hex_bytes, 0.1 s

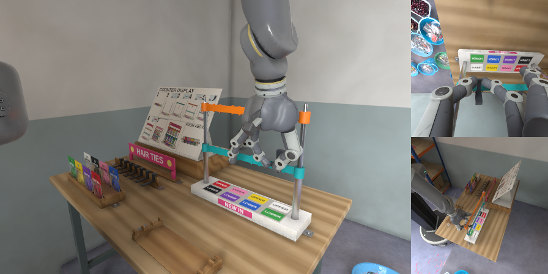R 155 198 518, 15 95 26, -74 -7 66, 5, tips 0 -15 176, 30 94 176, 0 14 178, -30 102 174. Base. Camera 375, 0 25 97, 100 1 0

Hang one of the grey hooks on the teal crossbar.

81C7FB82D7E87F0802FFF800800800800800800800800800800800800800800800
